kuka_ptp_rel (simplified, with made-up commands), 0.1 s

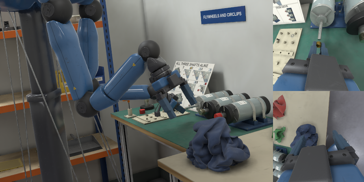R joints 12 6 125 0 -105 33, 506 -306 260, 43 -9 -90, -65 -72 -24, 94. L joints 14 -14 99 -41 -45 31, 448 415 76, 52 61 -60, 54 -78 -31, 16. Torso joints 753. Camera 595 -1547 562, -19 97 -18, 98 17 -11

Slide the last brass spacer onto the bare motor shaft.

L: PTP_REL {A1 -0.46, A2 -0.45, A3 -1.76, A4 -7.27, A5 3.14, A6 5.40}
L: GRIP(0.0)
